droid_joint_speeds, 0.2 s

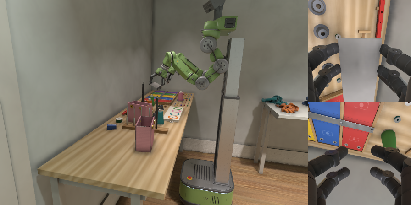R joints -1 -46 71 101 42 -122 -62, 450 -195 223, 47 0 -88, -23 97 -12, 32, tips 18 -24 146, 18 24 146, -18 24 146, -18 -24 146. L joints -6 -35 64 102 45 -131 -128, 468 170 234, 47 0 -88, 88 -1 47, 55, tips 18 35 146, 18 -36 146, -18 -35 146, -18 35 146. Torso joints 787. Base. Camera 93 1661 487, 24 -94 -25, -97 -25 2

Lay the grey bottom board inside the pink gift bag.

[-0.05, -0.04, 0.01, 0.05, -0.03, -0.01, 0.04, 0.74, 0.000, 0.000, 0.000, 0.000, 0.000, 0.000, 0.000, 0.000, 0.000, 0.000, 0.000, 0.000, 0.04, -0.04, 0.00, 0.05, 0.02, 0.00, -0.02, 0.69, 0.000, 0.000, 0.000, 0.000, 0.000, 0.000, 0.000, 0.000, 0.000, 0.000, 0.000, 0.000, 0.000, -0.029, 0.038, 0.00]
